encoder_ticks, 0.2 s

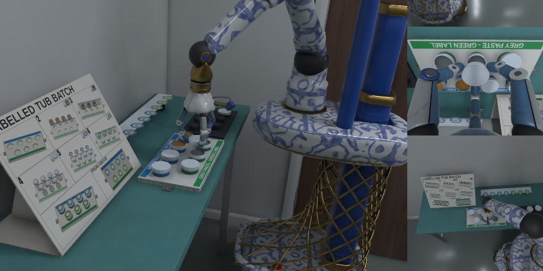R joints -67 35 -28 105 22 46 -29, 380 323 82, 0 -1 -100, 56 83 -1, 49, tips 0 -31 146, 28 16 147, -29 17 146. Torso joints 500. Base. Camera 192 1422 578, 14 -91 -40, -98 -18 6
1283,2446,1726,3246,2299,2566,1721,49,0,-31,146,28,16,147,-29,17,146,500,0,0,2048

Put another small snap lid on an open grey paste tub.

1287,2446,1732,3245,2302,2563,1714,33,0,-28,145,24,14,145,-24,15,145,500,0,0,2048
